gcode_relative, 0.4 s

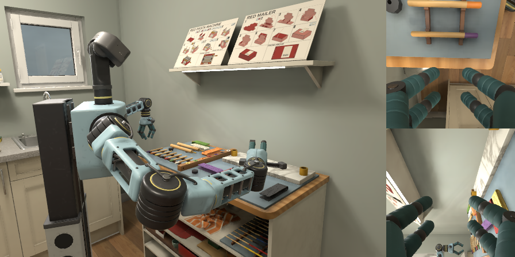R 567 -177 1091, 56 83 0, 0 0 -100, 45, tips 19 -31 131, 19 31 131, -19 31 131, -19 -31 131. L 263 694 988, 1 0 -100, -90 -44 -1, 28, tips 19 22 131, 19 -22 131, -19 -22 131, -19 22 131. Base. Camera 96 -960 1368, 27 94 -20, 96 -28 -2

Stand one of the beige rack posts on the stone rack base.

T1 G91 G1 X2.3 Y0.0 Z-1.2 A0.0 B0.0 C0.0 S46.1
T2 G91 G1 X2.1 Y0.0 Z-0.6 A0.0 B0.1 C0.0 S27.3
M100 (base) 94.0 -23.0 -0.6
